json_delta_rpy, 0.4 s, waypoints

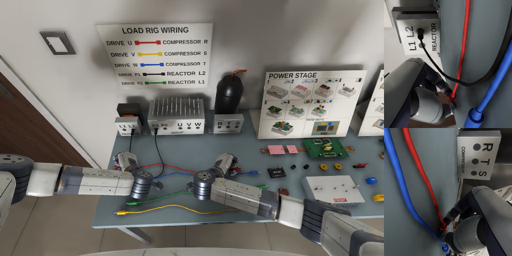R 451 -178 11, 5 -76 -64, 100 -1 9, 0, tips 13 36 124, 16 58 125, 6 44 70, -10 40 62, -21 39 57. L 460 304 11, 8 77 -64, -100 2 -10, 0, tips 12 -37 124, 16 -59 125, 6 -43 71, -9 -40 62, -21 -39 56. Base. Head 0 52. Camera 124 0 707, 62 0 -79, 0 -100 0

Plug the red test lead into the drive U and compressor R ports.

{"right": {"position": {"x": 10.9, "y": 4.0, "z": 35.2}, "rotation": {"roll": 0.0, "pitch": 0.2, "yaw": 12.9}, "thumb": {"thumb_x": 3.0, "thumb_y": 6.7, "thumb_z": -1.8}, "index": {"index_x": 1.0, "index_y": -7.7, "index_z": -2.1}, "middle": {"middle_x": 0.0, "middle_y": 0.1, "middle_z": -4.0}, "ring": {"ring_x": 0.1, "ring_y": 0.4, "ring_z": -4.1}, "little": {"little_x": 0.1, "little_y": 0.0, "little_z": -2.6}}, "left": {"position": {"x": -45.1, "y": -29.2, "z": 38.6}, "rotation": {"roll": -0.1, "pitch": 0.1, "yaw": -10.1}, "thumb": {"thumb_x": 2.9, "thumb_y": -6.0, "thumb_z": -2.0}, "index": {"index_x": 1.0, "index_y": 6.5, "index_z": -2.0}, "middle": {"middle_x": 0.0, "middle_y": -0.1, "middle_z": -4.0}, "ring": {"ring_x": -0.4, "ring_y": -0.4, "ring_z": -3.7}, "little": {"little_x": -0.1, "little_y": -0.4, "little_z": -3.2}}, "base": {"forward": 0.0, "left": -0.1, "turn_left": 0.0}, "head": {"pan": -0.1, "tilt": 0.0}}
